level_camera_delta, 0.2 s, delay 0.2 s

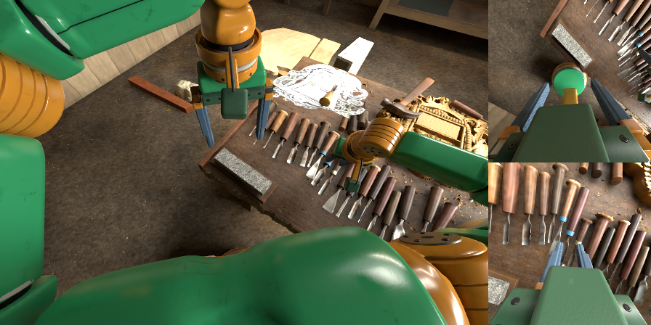R 267 473 271, 14 93 34, 92 0 -39, 26. L -17 276 211, 0 100 0, 98 0 18, 80. Camera 1167, 0 87 49, 100 0 0

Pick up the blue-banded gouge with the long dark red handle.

R502535519514523493500 L500500500
